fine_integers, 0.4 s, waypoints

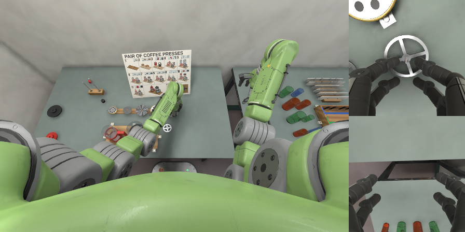R 488 -372 261, 0 0 -100, 100 -1 0, 91, tips 18 -54 147, 18 54 147, -18 53 147, -18 -54 146. L 495 -4 27, 1 0 -100, 86 -51 1, 22, tips 19 19 147, 18 -19 147, -18 -19 146, -18 18 147. Base. Head 0 66. Camera 93 -2 857, 40 0 -91, 0 -100 0
48845,-37230,26100,-22301,-22090,-14,9131,1813,-5374,14651,1842,5357,14705,-1842,5349,14684,-1842,-5364,14649,49451,-449,2710,27244,15515,41,2197,1853,1889,14674,1842,-1908,14687,-1842,-1888,14646,-1842,1848,14657,0,0,0,3,11519

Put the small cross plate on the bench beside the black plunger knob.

48817,-37181,26132,-22309,-22098,-6,9165,1816,-5389,14649,1842,5392,14702,-1842,5383,14681,-1842,-5397,14646,37226,3011,6653,27273,15554,-43,2259,1854,1900,14673,1842,-1901,14692,-1842,-1860,14667,-1842,1882,14666,2,4,-1,7,11504
